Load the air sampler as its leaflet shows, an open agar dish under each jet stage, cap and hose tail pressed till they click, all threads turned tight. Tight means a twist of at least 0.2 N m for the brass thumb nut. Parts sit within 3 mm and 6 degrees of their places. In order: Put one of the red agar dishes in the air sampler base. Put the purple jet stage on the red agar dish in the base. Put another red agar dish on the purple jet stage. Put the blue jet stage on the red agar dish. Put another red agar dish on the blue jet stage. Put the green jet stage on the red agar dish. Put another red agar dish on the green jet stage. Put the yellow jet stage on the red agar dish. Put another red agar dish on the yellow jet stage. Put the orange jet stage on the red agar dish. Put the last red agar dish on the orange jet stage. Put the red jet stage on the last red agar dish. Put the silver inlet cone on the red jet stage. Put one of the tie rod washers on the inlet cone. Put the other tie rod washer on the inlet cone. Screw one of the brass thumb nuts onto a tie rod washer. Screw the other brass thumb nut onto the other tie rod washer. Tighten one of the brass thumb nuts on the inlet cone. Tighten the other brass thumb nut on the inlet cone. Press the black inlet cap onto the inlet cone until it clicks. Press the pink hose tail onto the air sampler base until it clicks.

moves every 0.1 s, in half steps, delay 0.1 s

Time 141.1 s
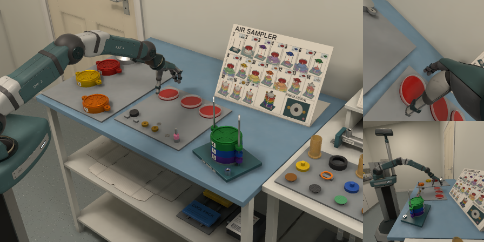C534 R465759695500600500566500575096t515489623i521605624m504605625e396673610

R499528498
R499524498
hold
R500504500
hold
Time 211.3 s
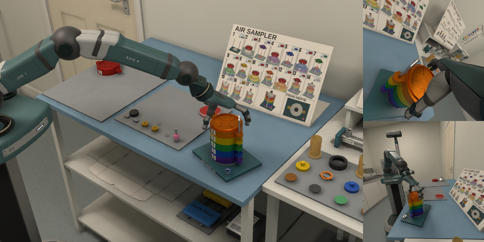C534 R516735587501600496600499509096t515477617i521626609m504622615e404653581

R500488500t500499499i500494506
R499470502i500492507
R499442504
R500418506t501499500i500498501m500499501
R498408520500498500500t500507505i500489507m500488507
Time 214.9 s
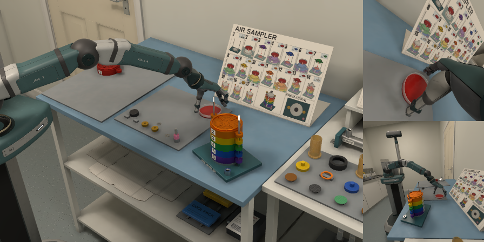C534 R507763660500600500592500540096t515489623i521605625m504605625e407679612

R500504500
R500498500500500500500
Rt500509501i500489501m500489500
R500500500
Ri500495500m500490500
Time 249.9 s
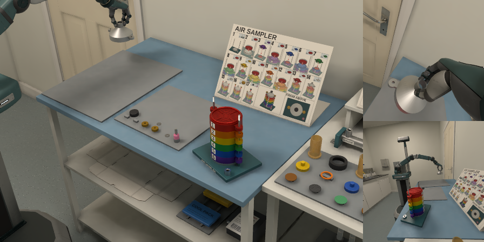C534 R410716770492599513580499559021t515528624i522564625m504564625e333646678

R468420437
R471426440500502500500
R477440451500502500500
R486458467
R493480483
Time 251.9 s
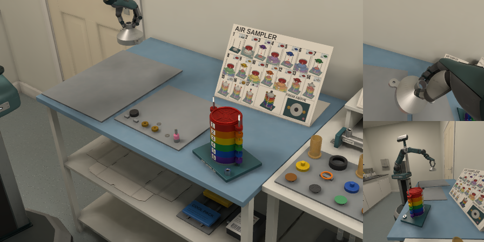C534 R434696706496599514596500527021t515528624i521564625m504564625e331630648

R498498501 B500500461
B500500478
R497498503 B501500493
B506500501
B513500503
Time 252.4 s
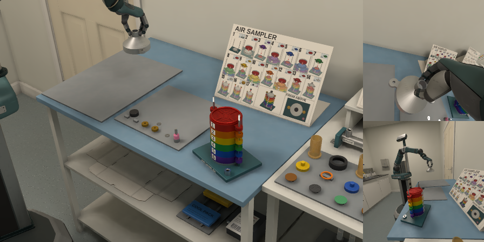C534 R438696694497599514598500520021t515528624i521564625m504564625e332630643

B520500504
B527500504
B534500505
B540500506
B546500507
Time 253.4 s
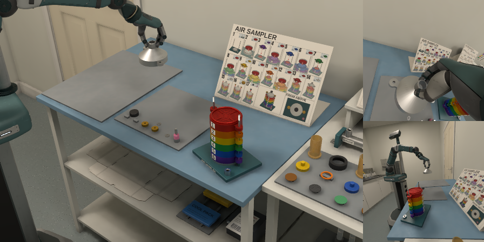C534 R459696663497599514597500525021t515528624i521564625m504564625e355630607

B572500508
B574501509
B574501510
B575501510
B576501509
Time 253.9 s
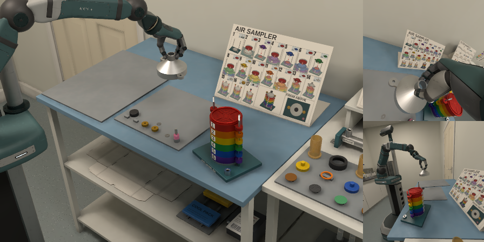C534 R478696636496599514596500528021t515527624i521564625m504563625e376630577

B575501510
B573501509
Rt501525491 B570500508
B568500509
B565501509
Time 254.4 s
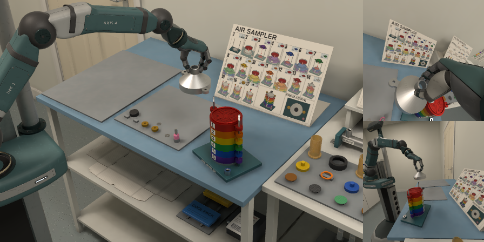C534 R498696610496599514595500531021t515528624i521563625m504564625e397630548

B560501510
B555500507
B550500505
B545500506
B539500506
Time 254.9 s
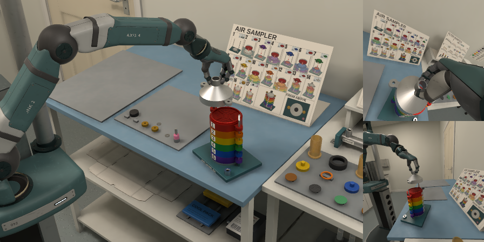C534 R513696592495599514594500534021t515527624i521563625m504564625e414630527

B532500505
B526500504
B519500503
B511500502
hold
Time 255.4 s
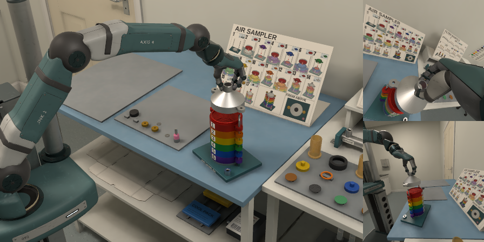C534 R520696584495599514594500535021t515527624i521563625m504564625e422630518

hold
hold
hold
hold
hold
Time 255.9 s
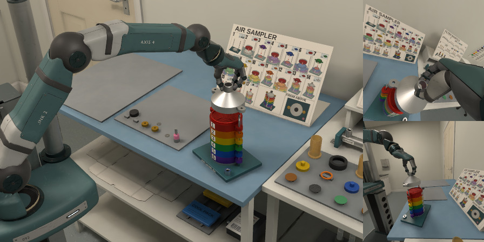C534 R520696585495599514594500535021t515527624i521563625m504564625e422630518

R499498502
R495498512500498500500
R489498520
R491498517500498500500
hold
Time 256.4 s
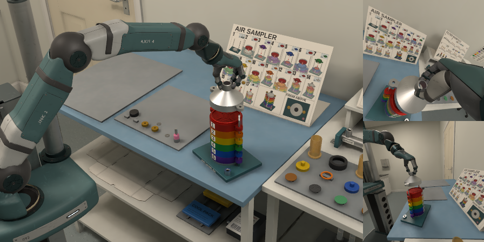C534 R518696588495599514593500536021t515527624i521563625m504564625e422631520

hold
R500498500500500500500
R498500501
R498508499
R499518496502502499500
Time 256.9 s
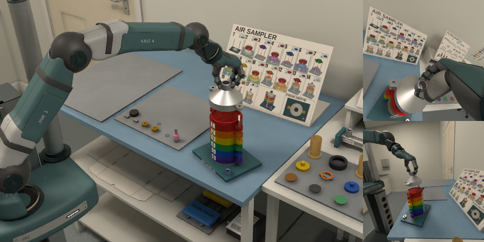C534 R518697588495599514593500536021t515527624i521563625m504564625e422631520

R499522496
R499520498
R500516500
R500514500
R498514499
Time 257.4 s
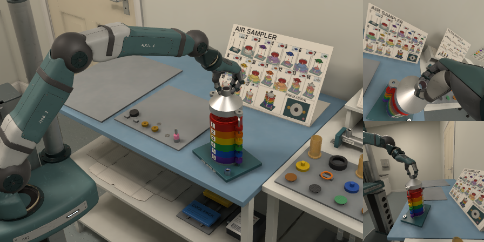C534 R518702588495599515593500536021t515527624i521563625m504564625e422631520

R498514499
R500514500
R500514500
hold
hold
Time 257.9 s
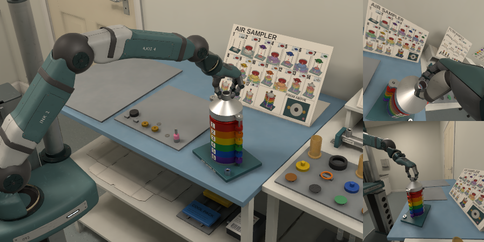C534 R518705588495599515593500536021t515527624i521563625m504564625e423632520

hold
R500506500
R500514500
R498518499
R499514498
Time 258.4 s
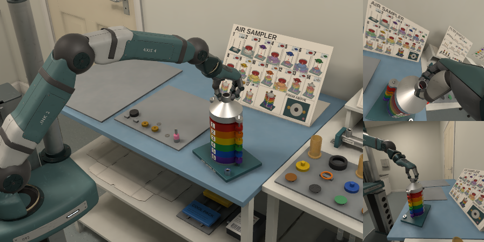C534 R518708588495599515593500536021t515527624i521563625m504564625e423632521

R500506500
hold
hold
R499500498
Rt502519494i500488496m501492497
Rt501506499i500496499m500497499
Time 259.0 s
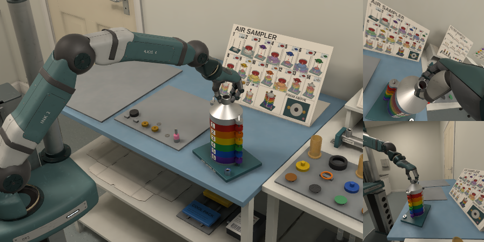C534 R518709588495599515593499536021t515527624i521563625m504563625e423633521

Rt500499500i500501500m500501500
Rt499497500i499503500m500503500
Rt499496500i499505500m500505500
Rt500492500i500510500m500511500
Rt500494500m500509500
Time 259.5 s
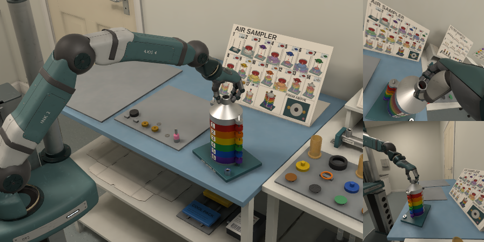C534 R518709587495599515593500536033t515522624i520570625m503569625e423633521

Rt500497500i501505500m501505500
hold
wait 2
R498494501498496499500
R498490501495492497500
R499482502490486495500
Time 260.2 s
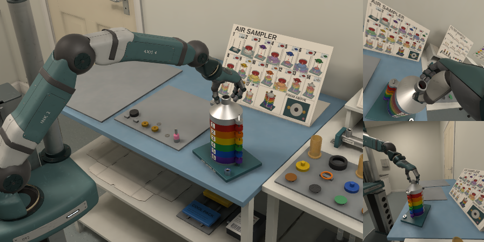C534 R518708587495599513593499537041t515519624i521575625m504574625e423632521

R501478502488480493500
R499478502486480494500
R499480502488482495500
R499484502490486495500
R498488501493488496500
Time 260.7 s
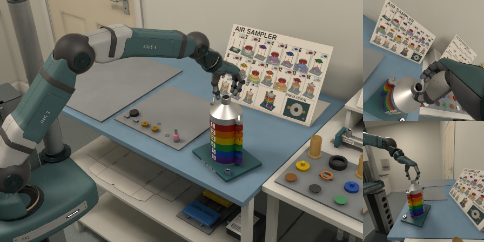C534 R518703588499600502586500552041t515519624i521575625m504574625e423633521

hold
hold
R500498500
hold
hold
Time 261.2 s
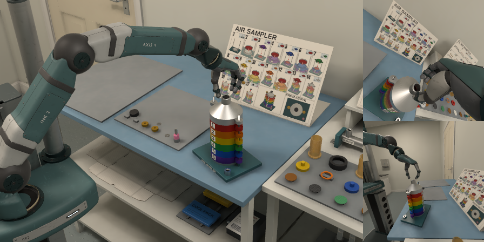C534 R518702588500600500584500555041t515519624i521575625m504574625e423632521

Rt500497500i499504501m500496498
Rt500488502i498515502m500483488
Rt500477500i495525500m501471468
Rt501474498i495525497m502475458
Rt500480497m502487464
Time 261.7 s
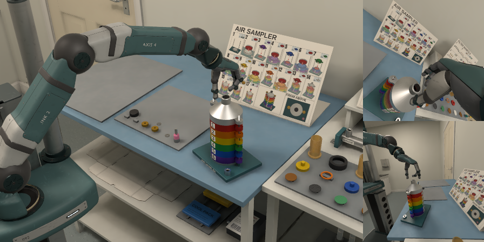C534 R518702588500600500584500555059t515499625i517598626m505546595e423632521

Rt500489498i498507498m501497484
Rt500496499m500499494
Rm500500496
R499498498t500505502i500490502
R498492488500502500500t500515501i500489502
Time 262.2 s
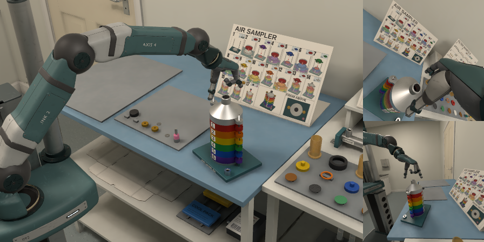C534 R518702588500600500584500555070t515489623i515603625m506543575e423632521

R496486472500504500500t500515500i500487500
R490490447500506500500t500511500i500489493
R487494424500510500500i500489488
R484498415500512500500i501488484
R486500419500512500500t500499497i501490488
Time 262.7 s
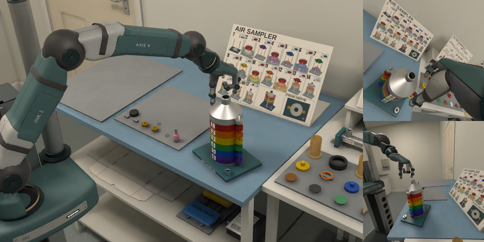C534 R515700573500600500587499549043t515504625i515581614m506543574e417625514

R489500436498508501500t500504494i501490494
R494500454498506501500t501510486i501491498
R499500475t501511484i501495500
Rt501510487i501495500
Rt501509494i501496500
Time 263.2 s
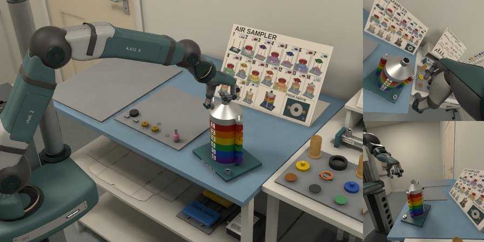C534 R514700563500600500589500545025t516516609i517569608m506543574e414622509

Rt501510498
Rt500504499
Rt500503498i501494498m500500498
Rt500502500i499500500m500500501 B496500502
Rt500503500i499501500m500500501 B485500506
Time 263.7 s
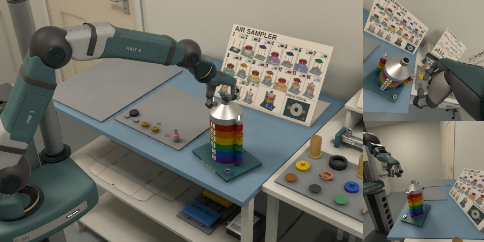C534 R514700563500600500589500545013t517525606i518563607m506543573e413622510

Ri499502501 B471500513
Rt501504498i501495498m500500498 B457499519
Rt501501500i500499500m499500500 B447499524
Ri500501501m500500501 B440499526
Rt500500501m500500501 B437498527
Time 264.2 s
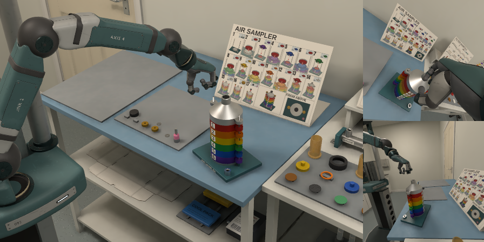C534 R494700591500600500586500551010t518528606i518564607m506543574e398622530

R498498501 B438498527
Ri500501500 B443499524
B452499519
B464499516
R503500497 B478500510
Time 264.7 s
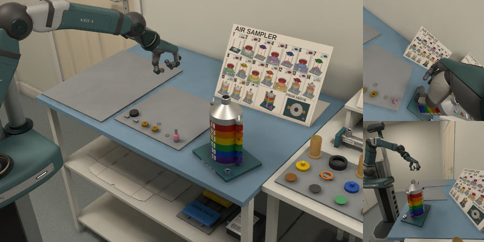C534 R468700622500600500581500558011t517529606i518566608m506543574e378622553

hold
R503502495
hold
hold
R497498503
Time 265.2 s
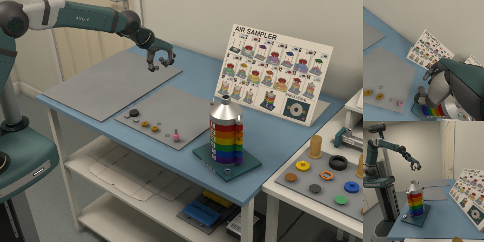C534 R466700624500600500581500558011t517529606i518566608m506543574e376622555

hold
hold
hold
R500520500
R499542498
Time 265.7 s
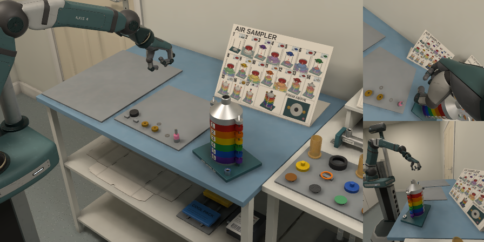C534 R466701624500600500581500558011t517529606i518566608m506543574e376622555

R499568498
R500586500
R500598500
R501602498
R501604496
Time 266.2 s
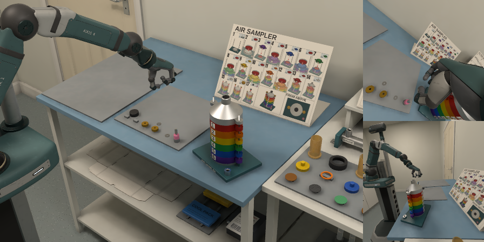C534 R466724624500600500581500558011t517529606i518566608m506543574e383628559

R499602498
R499602498
R499602498
R499598498
R499590498502502499500
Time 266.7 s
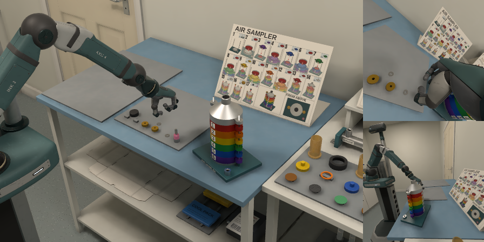C534 R466751623500600499581500558011t517529606i518566608m506543574e392638566

R499568498
R499546498
R500524500
hold
hold
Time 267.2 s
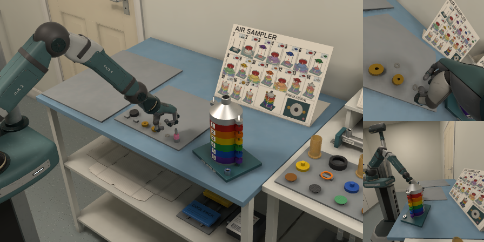C534 R466762623500600500582500558011t517529606i518566608m506543574e396644569

hold
R499510498
R499522498
R500528500498500501500
R500530500
R499528498
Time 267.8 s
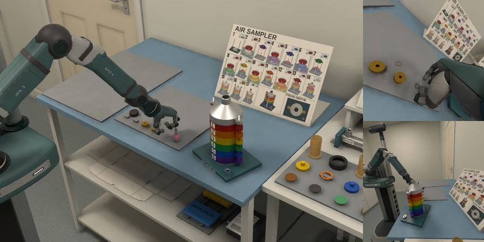C534 R466766623500600500582500558011t517529606i518566608m506543574e398647570

R499524498
R500514500
hold
R500502500500500500500
Rt500505500i500495500
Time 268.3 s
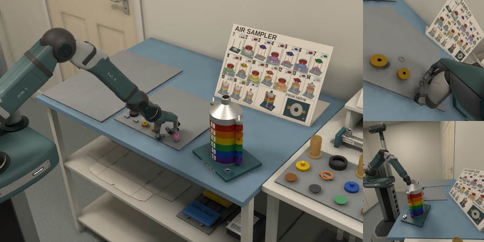C534 R467770623500600500582500558011t517529606i518565607m506543574e400650571

hold
hold
Ri500495500
Rt500501500
Rt500498500i500499500
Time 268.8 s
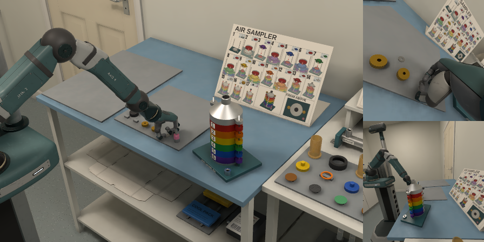C534 R467770623500600500582500558004t517533607i518560608m506543574e400650571

Rt500501498i500498498m500500498
Rm500500497
Rt501503499i501496499m500500497
Rm500500497
Rm500500497
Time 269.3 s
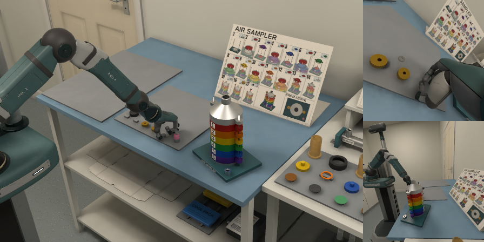C534 R467770623500600500582500558004t518532606i518560607m506543571e400650571

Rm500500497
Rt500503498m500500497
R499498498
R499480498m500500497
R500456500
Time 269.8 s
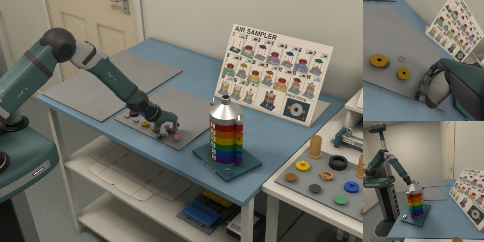C534 R466769623500600500582500558004t518533606i519560608m506543566e399649571

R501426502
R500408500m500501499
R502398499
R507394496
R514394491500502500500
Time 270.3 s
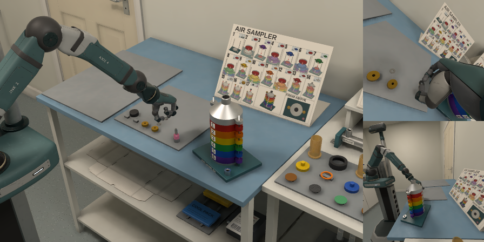C534 R467746623500600500582500558004t518533606i519560608m506544564e391636565

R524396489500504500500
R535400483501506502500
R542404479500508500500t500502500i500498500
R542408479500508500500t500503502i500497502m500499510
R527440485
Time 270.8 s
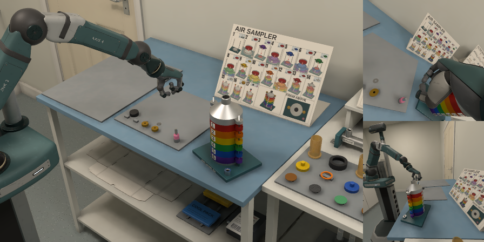C534 R476720618500600500585500553000t518536605i519555607m506544566e386629558

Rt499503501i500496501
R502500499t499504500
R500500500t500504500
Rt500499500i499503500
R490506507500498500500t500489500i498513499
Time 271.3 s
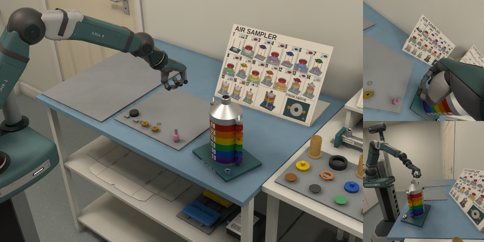C534 R477717618500600500585500553000t517540607i519553609m506543574e385628557

R477516520500494500500
R460526533500490500500t500491500
R444536544500488500500
R434542551500486500500i500501500
R429546555500486500500
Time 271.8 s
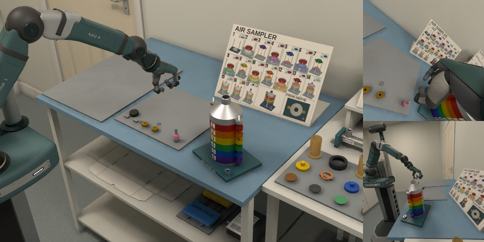C534 R466724627500600500580500560011t517529607i517565608m506543574e383628561

R428546558500484500500
R428546558500484500500
R428548558500484500500
R430552557500486500500
R440562550500488500500
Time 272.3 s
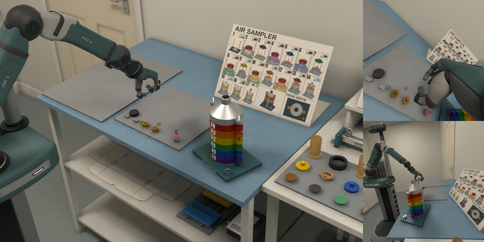C534 R448737641500600500571500571011t517528607i518565608m506543574e380631569

R453576537500490500500
R470586524500494500500
R485588513
R494574506
R496554501
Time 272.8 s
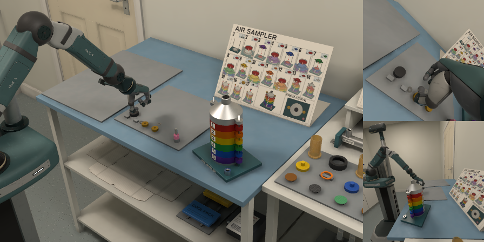C534 R441758647500600500567500574011t517528607i518565608m506543574e385641578

R498528501
hold
R500500500
R499500498500500500500
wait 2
R500510500
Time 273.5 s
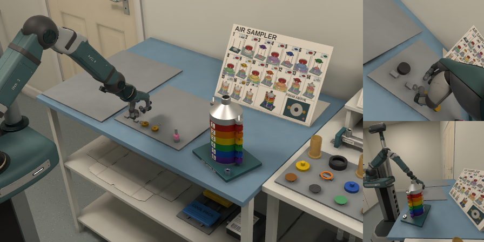C534 R441762647500600500567500574011t517528607i518565608m506543574e386643579

R500522500
R500530500
R499532498
R499528498
R499524498
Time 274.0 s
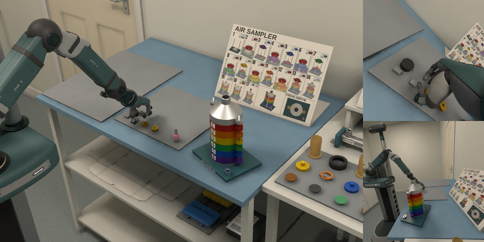C534 R441769646500600500567500574011t517528607i518565608m506543574e388647582

R500514500
R500506500
hold
Rt500505500i500496501
hold
Ri500495501
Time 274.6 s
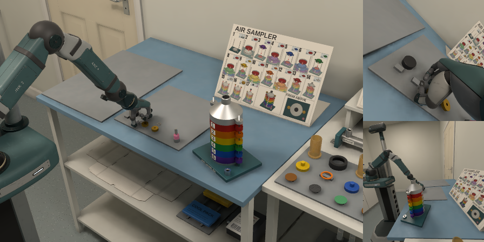C534 R441770647500600500567500574008t517530607i518564608m506543574e388648582

Ri500495500
Rt500502500i500495500
Rt500499500i500499500
Rt500500499i500498499m500500499
Rt501501498i501497498m500500497
hold
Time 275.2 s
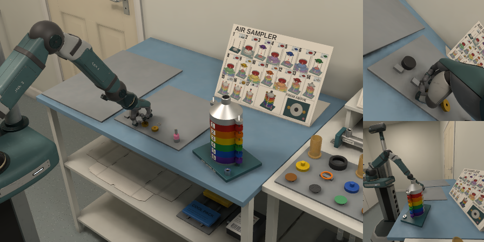C534 R441770647500600500567500574004t517532606i518560607m506543574e388648582

Rt501503499i501496499m500500497
Rm500500497
Rm500500497
R498504499500498500500m500500497
hold
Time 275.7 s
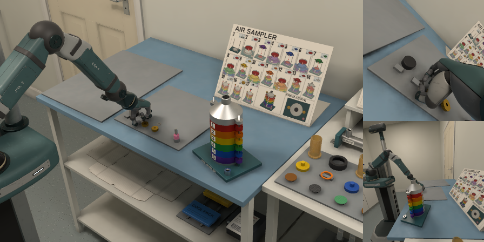C534 R441770647500600500567500574004t518533606i519559607m506543569e388648582

Ri500496499m500500497
R499502498
R499496498
R499486498t500503498m500501498
R499474498500500500500
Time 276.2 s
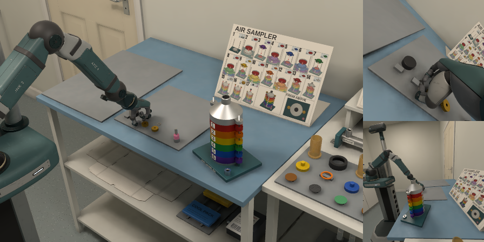C534 R441770647500600500567500575004t518533607i518559608m506543565e388647582

R499462498m500501499
R500442500t499501499i500497498m500500501
R500422500m500500502
R503402497i501497498m500500503
R508396493500502500500
